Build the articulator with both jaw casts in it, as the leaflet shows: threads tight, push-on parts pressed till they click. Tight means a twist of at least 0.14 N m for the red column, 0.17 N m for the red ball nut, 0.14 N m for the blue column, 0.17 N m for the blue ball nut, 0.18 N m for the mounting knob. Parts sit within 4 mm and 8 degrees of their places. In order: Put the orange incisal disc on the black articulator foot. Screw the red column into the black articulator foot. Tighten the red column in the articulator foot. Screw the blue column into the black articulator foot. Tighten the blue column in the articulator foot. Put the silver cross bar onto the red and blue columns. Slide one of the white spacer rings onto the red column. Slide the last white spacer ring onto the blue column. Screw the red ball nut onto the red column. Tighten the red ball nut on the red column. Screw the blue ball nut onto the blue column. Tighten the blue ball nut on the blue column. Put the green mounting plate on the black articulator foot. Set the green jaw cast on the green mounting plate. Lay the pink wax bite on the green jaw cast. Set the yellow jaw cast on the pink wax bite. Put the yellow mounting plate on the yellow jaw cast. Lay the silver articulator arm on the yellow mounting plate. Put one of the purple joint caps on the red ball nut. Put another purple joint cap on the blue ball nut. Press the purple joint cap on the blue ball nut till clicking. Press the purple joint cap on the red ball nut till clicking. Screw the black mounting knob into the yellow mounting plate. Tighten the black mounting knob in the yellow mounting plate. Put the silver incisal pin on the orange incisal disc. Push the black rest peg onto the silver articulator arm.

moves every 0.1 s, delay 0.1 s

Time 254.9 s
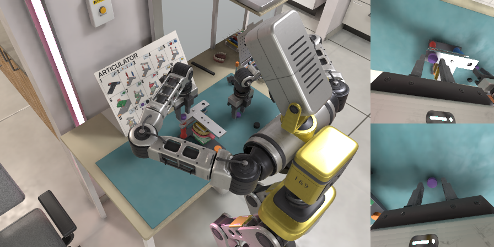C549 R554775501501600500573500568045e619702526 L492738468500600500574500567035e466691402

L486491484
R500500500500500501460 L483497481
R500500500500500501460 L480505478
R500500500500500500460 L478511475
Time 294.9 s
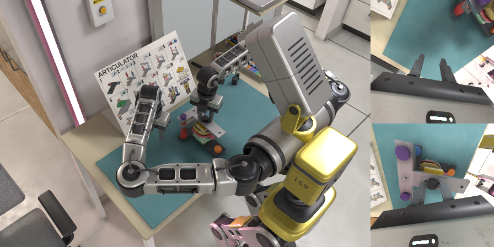C549 R515742467500600500597500477035e573680510 L469740444500600500594500466040e462695372

R500500500500444500500
R500500500500444500500
R500501500500444500500
R500500500500444500500
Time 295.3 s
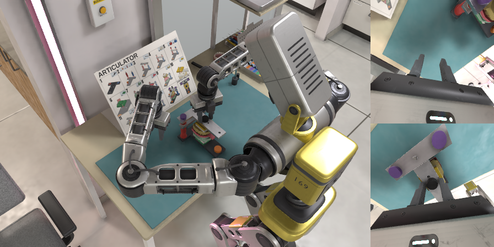C549 R515743467500600500582500557035e573683510 L469740444500600500594500466040e462695372

R500500500500444500500
R500500500500444500500
R500500500500444500500
R500500500500444500500
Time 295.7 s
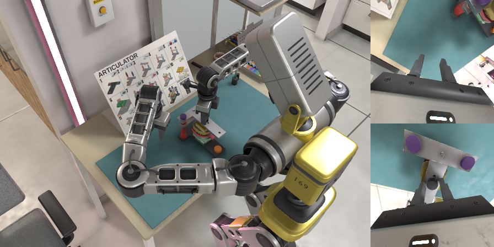C549 R515743467500600500511500599035e573685511 L469740444500600500594500466040e462695372

R500500500500444500500
R500500500500444500500
R500500500500444500500
R500500500500445500500
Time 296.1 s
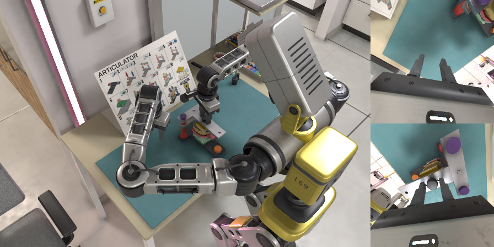C549 R515743467500600500433500574035e573687511 L469740444500600500594500466040e462695372

R500500500500445500500
R500501500500444499500e500500500
R500500500500444499500
R500500500500444500500
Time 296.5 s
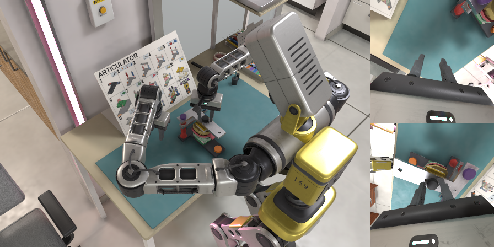C549 R515743467500600500400500500035e572688511 L469740444500600500594500466040e462695372

R500500500499444500500
R500500500499444500500
R500500500500444500500
R500500500500444500500
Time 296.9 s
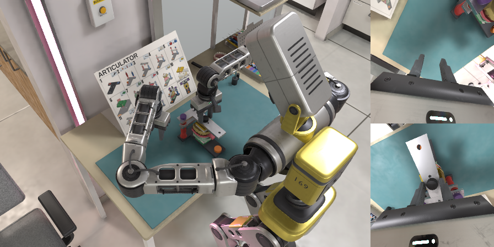C549 R515743467500600500433500425035e573690511 L469740444500600500594500466040e462695372

R500500500500444500500
R500500500500444500500
R500500500500444500500
R500500500500448500465
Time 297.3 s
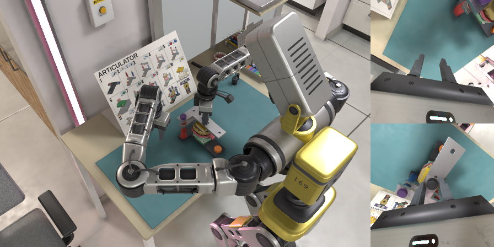C549 R515743467500600500512500401035e573691511 L469740444500600500594500466040e462695372

R500500500500468500500
R500500500500489500500
hold
R500500500500504500500
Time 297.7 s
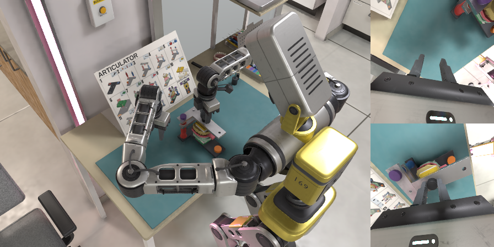C549 R515743467500600500549500413025e572692511 L469740444500600500594500466040e462695372

R500500500500523500500
R500500500500544500500
R500500500500554500500
R500500500501556500500
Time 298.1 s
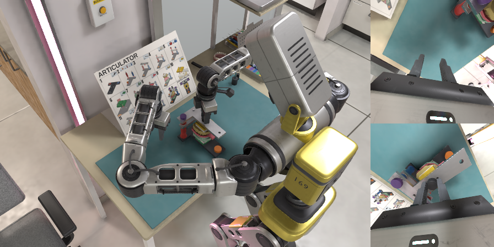C549 R515743467500600500507500400025e573691511 L469740444500600500594500466040e462695372

R500500500501556500500e499495499
R500500500500556500500
R500500500500556500500
R500500500500556500500
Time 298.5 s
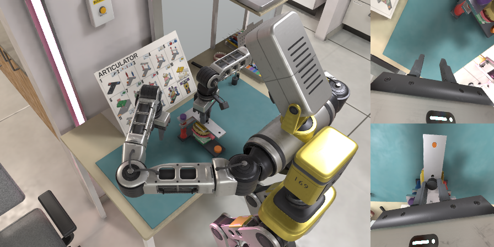C549 R515743467500600500430500429025e573690511 L469740444500600500594500466040e462694372

R500500500500556500500
R500500500500556500500
R500500500500556500500e500493499
R500500500501556500500
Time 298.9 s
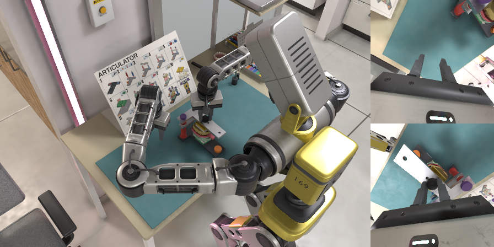C549 R515743467500600500400500505025e573688511 L469740444500600500594500466040e462695372

R500500500500556500500
R500500500500556500500
R500500500500556500500
R500500500500556500500
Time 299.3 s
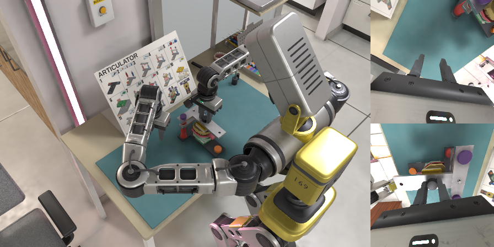C549 R515743467500600500437500578025e573686511 L469740444500600500594500466040e462695372

R500500500500556500500
R500500500500556500500
R500500500500556500500
R500500500500556500500
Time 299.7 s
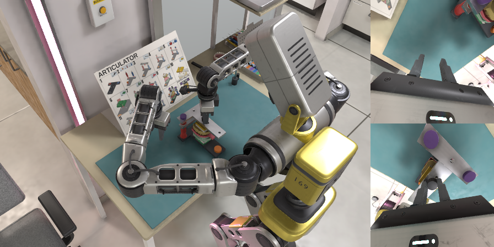C549 R515743467500600500517500599025e573685510 L469740444500600500594500466040e462695372

R500500500500556500500
R500501500500556500500
R500501500500555500500
R500501500500555500500e500491498
